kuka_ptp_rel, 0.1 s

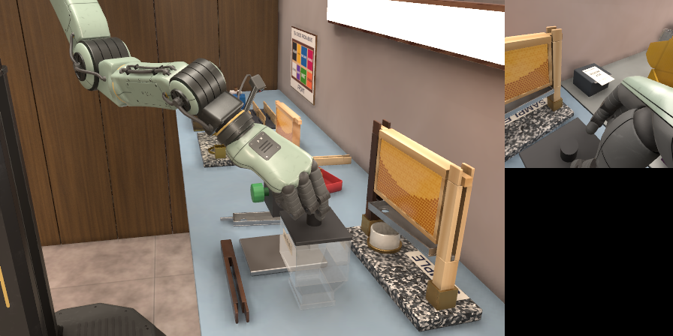R joints 65 35 62 24 -59 4, 496 -614 992, 40 18 -90, 42 -91 0, 25, tips 19 26 149, 19 87 150, 8 52 90, -14 49 80. Torso joints 779. Camera 220 -1284 1348, 25 89 -37, 96 -27 -1

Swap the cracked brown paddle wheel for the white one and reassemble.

PTP_REL {A1 -0.30, A2 -0.13, A3 -0.48, A4 -0.05, A5 0.67, A6 0.04}
GRIP(24.6)
